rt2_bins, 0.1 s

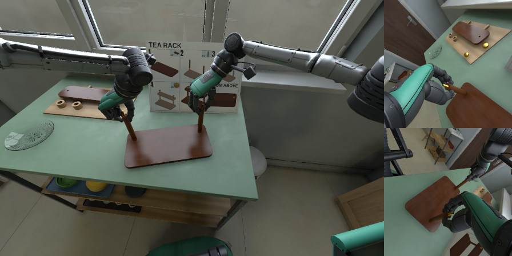R 530 -141 133, 1 -1 -100, -19 98 -2, 10, tips 14 33 124, 25 59 126, 7 58 125, -10 40 59, -21 40 54. L 533 123 134, 0 0 -100, -41 -91 0, 11, tips 15 -32 124, 25 -59 126, 6 -58 125, -9 -40 59, -21 -40 54. Base. Head -11 41. Camera 136 -17 493, 65 -15 -75, -20 -98 2

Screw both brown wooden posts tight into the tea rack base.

0 128 128 128 128 127 92 255 128 128 128 128 128 128 127 127 128 128 129 127 128 129 127 128 128 128 128 128 92 255 128 127 128 128 129 127 128 128 128 128 128 128 128 128 128 128 128 128 128 128
